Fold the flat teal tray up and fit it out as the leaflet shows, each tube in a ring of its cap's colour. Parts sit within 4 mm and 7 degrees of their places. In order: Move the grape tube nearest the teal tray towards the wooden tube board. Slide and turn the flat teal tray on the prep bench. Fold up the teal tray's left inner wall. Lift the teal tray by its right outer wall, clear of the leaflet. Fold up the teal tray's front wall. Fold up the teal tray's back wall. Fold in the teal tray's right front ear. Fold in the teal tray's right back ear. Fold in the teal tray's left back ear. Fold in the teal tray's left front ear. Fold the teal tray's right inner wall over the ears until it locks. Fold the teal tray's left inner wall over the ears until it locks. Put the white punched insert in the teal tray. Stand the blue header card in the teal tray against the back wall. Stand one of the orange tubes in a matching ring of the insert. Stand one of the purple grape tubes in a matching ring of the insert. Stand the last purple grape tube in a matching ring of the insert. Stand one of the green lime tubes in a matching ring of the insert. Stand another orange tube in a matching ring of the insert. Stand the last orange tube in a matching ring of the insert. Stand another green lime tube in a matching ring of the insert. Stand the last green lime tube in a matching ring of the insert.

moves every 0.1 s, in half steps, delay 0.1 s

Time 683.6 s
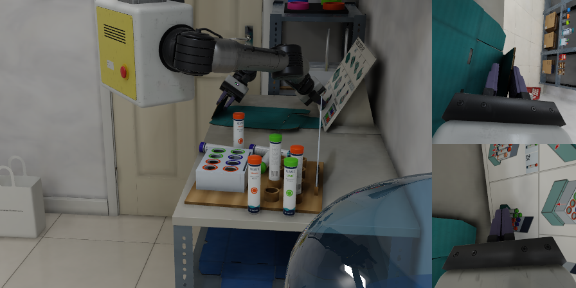C520 R600658800561564546572430501000e554599705 L505658793444562445419446522022e455600828

R511504502 L513500532498504499500
R511504502 L511500532498504499500
R512504500 L511500532499506497500e514492497
R514504500 L511502532
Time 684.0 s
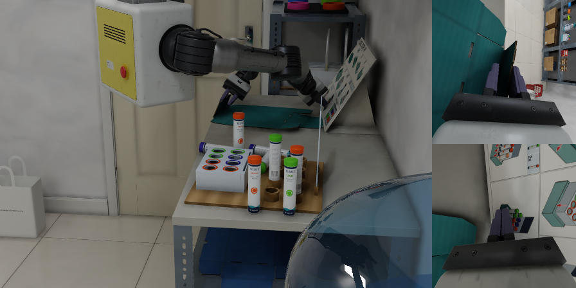C520 R602658800561564546572430502000e552600706 L507658800443562446419448526022e458600828

R517504499 L510504530499502497500
R517504499 L508510526
L504512524
L504512524
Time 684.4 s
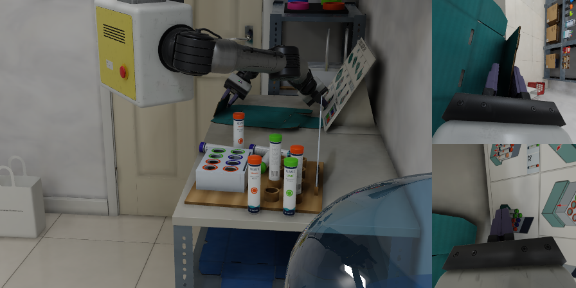C520 R602658800561565546572431502000e552600706 L508660806443562446418449526022e459600827

L503510521
L504506512
hold
hold
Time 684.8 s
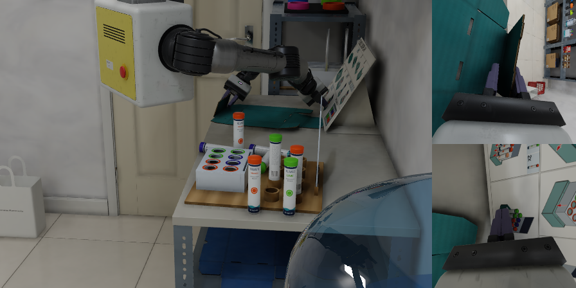C520 R602658800561565546572431502000e552600706 L508662809443562446418449526022e459601827

hold
hold
hold
L508498503
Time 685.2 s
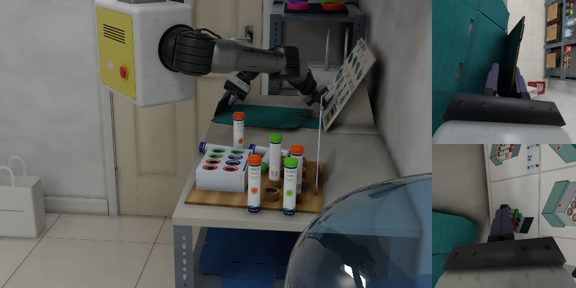C520 R602658801561565546572431502000e552600706 L508662809443563446418449526022e459601827

L509498501
L507498500
hold
hold
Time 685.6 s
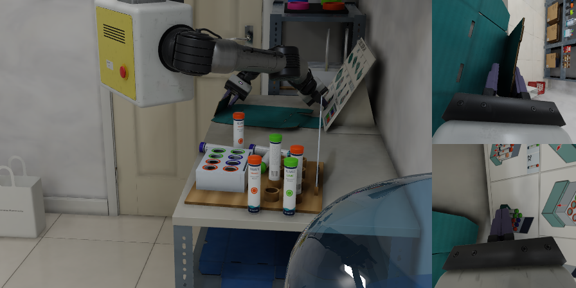C520 R602658801561565546572431502000e552600706 L508662809443563446418449526022e460601826

hold
hold
hold
hold
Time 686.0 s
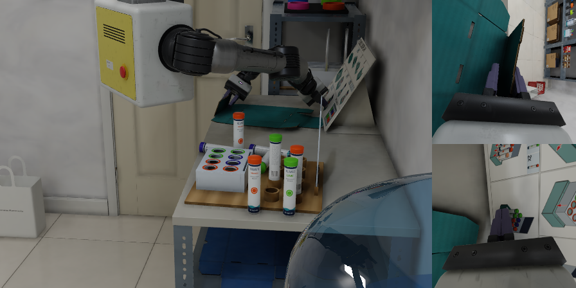C520 R602658801561565546572431502000e552600706 L508662809443563446418449526022e460601826

hold
hold
hold
hold
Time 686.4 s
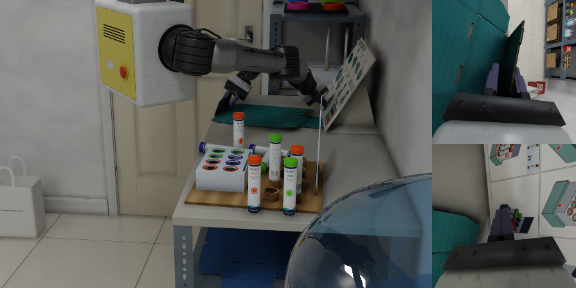C520 R602658801561565546572431502000e552600706 L508662809443563446418449526022e460601826

L503500499500502500478
L502502497501504498500
R518504497 L499502494499504497500
L496502495499504497500
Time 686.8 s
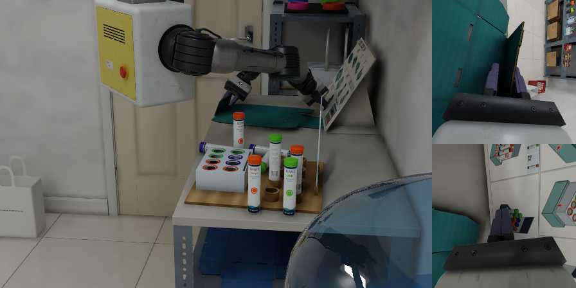C520 R602658801561565546572431502000e552600706 L508662808443563448419449528020e459601827

L494504494499504497500
L495506490499504497500
R519504495 L487508490498504499500
L485508491500504500500
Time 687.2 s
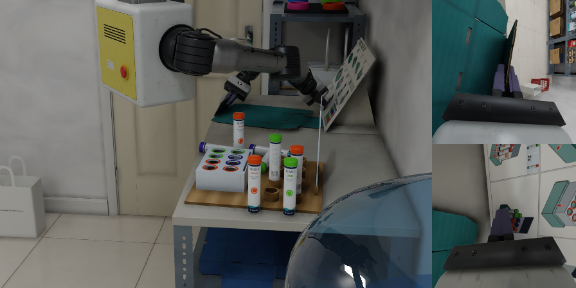C520 R602658801561565546572431502000e552600706 L507662807442564449418453533003e459601827

L486508492502502501500
R521504492 L484508492502500501500
L484510492501502503500
L485510493
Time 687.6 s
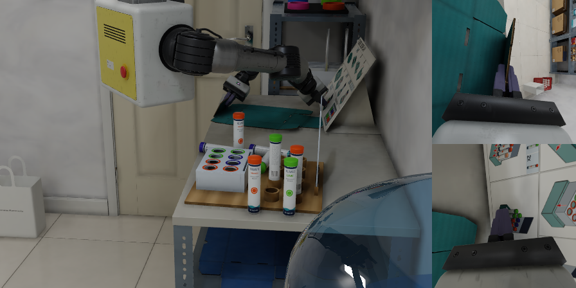C520 R602658801560565547573431502000e552600706 L506662806444566450417454533003e457601828

L485510493500502504500
hold
R524506491
L488508497
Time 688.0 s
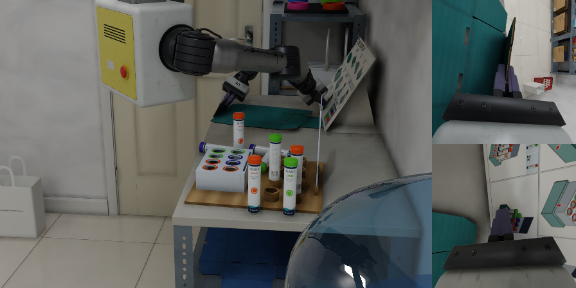C520 R602658801560565547573431502000e552600706 L506663806444566450417455533003e456601828

hold
hold
hold
hold
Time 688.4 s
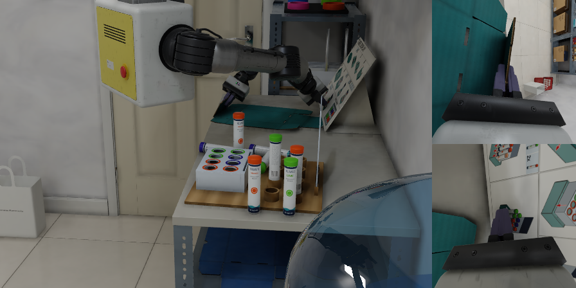C520 R602658801560565547573431502000e552600706 L506663806444566450417455533003e457601828

hold
hold
hold
hold
L487508494
